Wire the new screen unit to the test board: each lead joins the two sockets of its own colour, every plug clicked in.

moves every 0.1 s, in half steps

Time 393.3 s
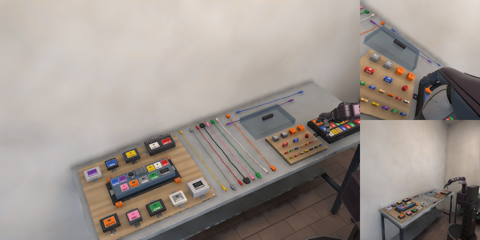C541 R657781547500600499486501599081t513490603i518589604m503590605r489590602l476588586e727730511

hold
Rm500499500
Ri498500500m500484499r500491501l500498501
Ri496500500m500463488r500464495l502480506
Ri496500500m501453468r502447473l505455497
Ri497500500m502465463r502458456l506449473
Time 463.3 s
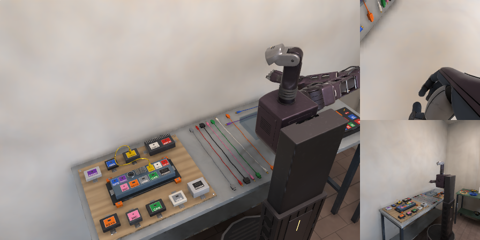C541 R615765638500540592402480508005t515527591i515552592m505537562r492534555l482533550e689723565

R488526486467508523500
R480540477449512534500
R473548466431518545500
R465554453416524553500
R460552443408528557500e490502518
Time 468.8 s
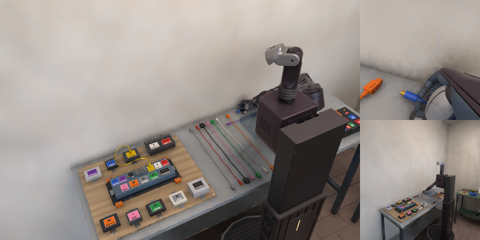C541 R573828640448583480463500593001t515529591i515549592m505537562r492534555l482533550e640748594

Rt500502500i501495500
Rt500497500i500499500
Rt501504498i501494497r500500499
Rt501509495i502490494m500500497r500500497l501500498
Rt500507497i501493496
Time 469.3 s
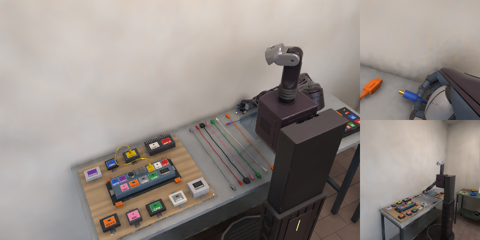C541 R573829640448583480463500593000t515530590i519545591m505537560r492534554l482533549e640748594

Rt500505498i499495497
Rm500500497r500500498l501500498
Rr500500498
Rm500500497r500500498l500500498
hold
Rt500502499i500498499
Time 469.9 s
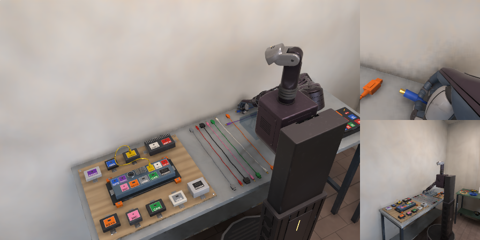C541 R573829640448583480463500593000t514530590i516545591m506537556r492533551l482533546e640748594

Rt499500500i500499500m500500501r500500501l500500501
Rt500498500i500502500
Rt500496500i500504500
Rt500493501i499508500m500500502r500500501l501500501
Rt500493501i499507500m500500504r500500502l500500501
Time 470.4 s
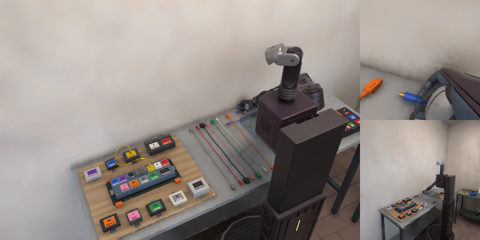C541 R573829640448583480463500593004t514526590i515550592m506537557r492533552l482533547e640748594

Rt500494501m500500504l500500501
Rt500495501m500500503r500500502l500500501
Rt500499501m500500502r500500502l500500502
Rt500504499i501496499m500500501
Rt500507498i501493498m500500497r500501498l500501499
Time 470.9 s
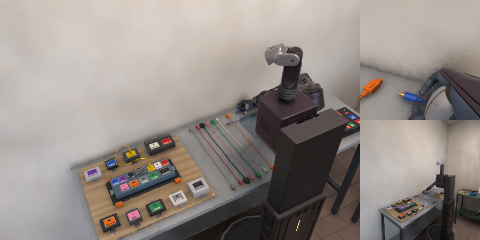C541 R573829640448583480463500593011t515522591i515554591m506537562r492533554l482533549e640748594

Rt500509497i501492497m500500497r500500497l501500498
Rt499500501i499503501m500500501r500500501l500500501
Ri499506502r500500502
Rt500496502i499506502r500500502
R502502501t500497501r500500501
